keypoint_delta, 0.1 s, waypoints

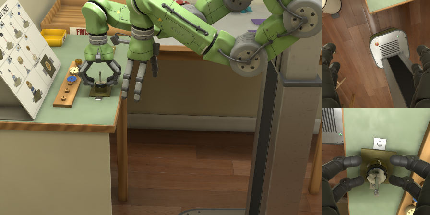R -185 760 1548, 2 100 -4, -99 1 -10, 40, tips 18 -28 131, 18 28 131, -18 28 130, -18 -28 130. L -46 648 1335, -4 100 8, 32 -6 95, 126, tips 18 74 147, 18 -74 147, -18 -74 147, -18 74 147. Base. Camera 795, 1 48 88, 100 -2 0

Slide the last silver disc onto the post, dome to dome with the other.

R496452504t500500500i500500500m500500500r500500500 L501500501 B500500500
